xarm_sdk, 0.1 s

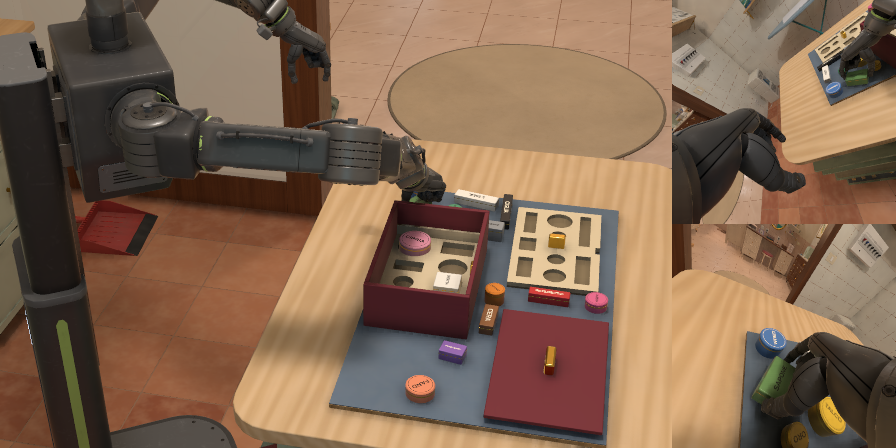R 585 -70 40, -3 21 -98, 90 43 7, 34, tips 13 7 104, 12 70 105, 6 36 58, -8 34 52, -17 33 47. L 464 199 212, 0 0 -100, -98 22 0, 32, tips 13 -8 104, 12 -70 106, 5 -37 62, -9 -34 55, -18 -33 50. Base. Camera -162 -1744 1180, 28 79 -54, 94 -34 -2
right.set_servo_cartesian([584.9, -69.9, 39.9, 175.8, -11.8, 116.7])
right.set_gripper_position(360)
right.move_thumb(12.8, 6.5, 104.4)
right.move_index(12.5, 70.3, 105.3)
right.move_middle(5.6, 36.2, 57.9)
right.move_ring(-8.0, 33.7, 51.9)
right.move_little(-17.3, 33.0, 47.0)
left.set_servo_cartesian([463.8, 198.7, 211.6, -179.9, -0.1, -102.6])
left.set_gripper_position(342)
left.move_thumb(12.7, -8.5, 104.5)
left.move_index(12.1, -70.2, 105.8)
left.move_middle(5.3, -36.7, 62.0)
left.move_ring(-8.7, -34.2, 55.4)
left.move_little(-17.6, -33.2, 49.7)
base.move(0.0, 0.0, 0.0)

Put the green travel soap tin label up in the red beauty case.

right.set_servo_cartesian([585.4, -76.3, 72.6, 175.5, -11.8, 114.2])
right.set_gripper_position(207)
right.move_thumb(12.9, 19.5, 103.7)
right.move_index(13.0, 57.8, 104.5)
right.move_middle(5.6, 36.2, 55.2)
right.move_ring(-8.0, 33.8, 50.5)
right.move_little(-17.3, 33.0, 45.0)
left.set_servo_cartesian([463.6, 198.7, 211.7, -180.0, 0.0, -102.6])
left.set_gripper_position(341)
left.move_thumb(12.5, -7.9, 104.5)
left.move_index(12.0, -70.1, 105.8)
left.move_middle(5.3, -36.8, 61.8)
left.move_ring(-8.8, -34.0, 54.5)
left.move_little(-17.3, -33.2, 49.9)
base.move(-0.1, -0.1, 0.0)
